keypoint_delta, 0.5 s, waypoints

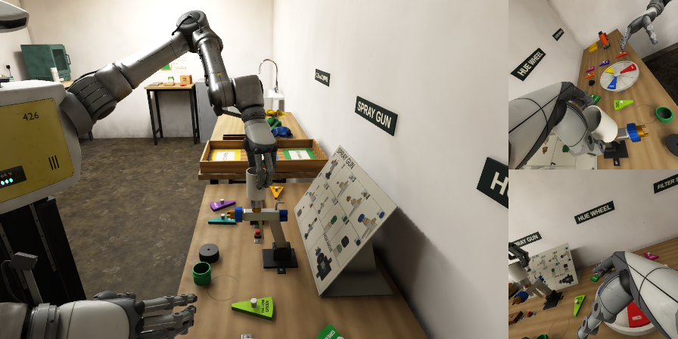R -166 396 362, 34 53 77, 94 -13 -32, 104, tips 9 -10 133, 25 112 135, 6 113 135, -11 113 131. L 6 323 691, 0 100 1, -37 -1 93, 60, tips 12 -13 134, 26 -89 135, 6 -89 135, -11 -43 71. Base. Camera 596, 0 40 92, 100 1 0

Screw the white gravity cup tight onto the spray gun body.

R500500501501500499501500499t500500500i500500500m500500500r500500500 L498500500454501460549500538t500500500i500499500m500500500r500500500
